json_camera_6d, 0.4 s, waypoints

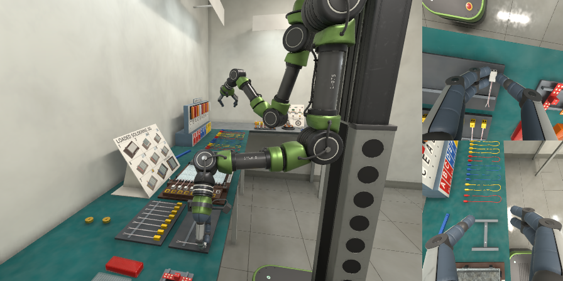R 117 -241 1459, 14 61 78, 99 -4 -15, 62, tips 0 -40 146, 12 39 146, -12 39 147. L -26 306 664, 0 97 24, -14 24 -96, 9, tips 0 14 146, 12 -12 147, -12 -12 147. Base. Camera 481, 0 -97 -24
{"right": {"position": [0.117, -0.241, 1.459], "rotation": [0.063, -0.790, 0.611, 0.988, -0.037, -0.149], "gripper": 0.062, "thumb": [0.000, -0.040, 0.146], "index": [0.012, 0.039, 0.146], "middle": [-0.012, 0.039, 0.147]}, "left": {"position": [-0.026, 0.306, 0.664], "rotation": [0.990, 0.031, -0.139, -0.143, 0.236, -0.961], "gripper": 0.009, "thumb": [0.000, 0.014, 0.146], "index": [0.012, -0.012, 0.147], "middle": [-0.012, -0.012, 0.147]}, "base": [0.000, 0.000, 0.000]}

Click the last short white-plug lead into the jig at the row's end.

{"right": {"position": [0.116, -0.241, 1.458], "rotation": [0.063, -0.790, 0.610, 0.988, -0.037, -0.149], "gripper": 0.062, "thumb": [0.000, -0.040, 0.145], "index": [0.012, 0.039, 0.146], "middle": [-0.012, 0.039, 0.147]}, "left": {"position": [-0.026, 0.281, 0.658], "rotation": [0.990, 0.031, -0.141, -0.144, 0.236, -0.961], "gripper": 0.000, "thumb": [0.000, 0.003, 0.141], "index": [0.012, -0.002, 0.143], "middle": [-0.012, -0.003, 0.143]}, "base": [0.000, 0.000, 0.000]}
